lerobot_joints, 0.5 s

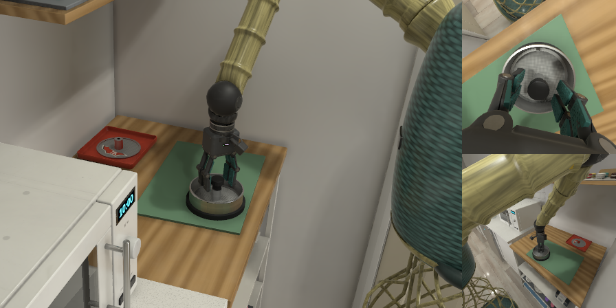R joints 119 27 30 119 95 39 -58, 609 -152 84, 0 1 -100, 72 70 1, 61. Torso joints 817. Base. Camera 311 1070 860, 19 -85 -48, -96 -26 8
{"j1.pos": 119.0, "j2.pos": 26.7, "j3.pos": 29.9, "j4.pos": 119.4, "j5.pos": 95.2, "j6.pos": 38.5, "j7.pos": -58.4, "grip.pos": 55, "t1.pos": 817.4, "forward.pos": 0.0, "left.pos": 0.0, "turn_left.pos": 0.0}

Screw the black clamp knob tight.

{"j1.pos": 118.5, "j2.pos": 27.5, "j3.pos": 30.7, "j4.pos": 119.5, "j5.pos": 94.2, "j6.pos": 39.5, "j7.pos": -89.8, "grip.pos": 18, "t1.pos": 817.4, "forward.pos": 0.1, "left.pos": 0.0, "turn_left.pos": 0.0}
